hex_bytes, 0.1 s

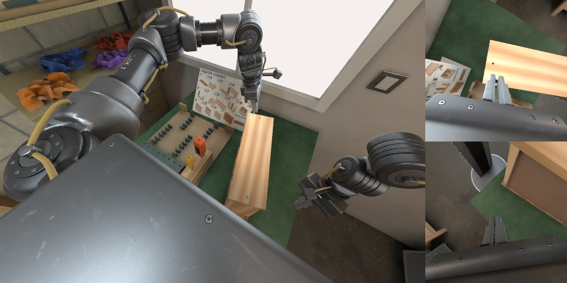R 293 518 98, -22 97 -12, -47 0 88, 0. L 184 423 465, 30 95 -10, -32 0 -95, 6. Base. Head 34 55. Camera 762, 0 82 57, 100 0 0

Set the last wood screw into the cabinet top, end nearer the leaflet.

800800800800800800F458757DE843800800800FFF800800800800800
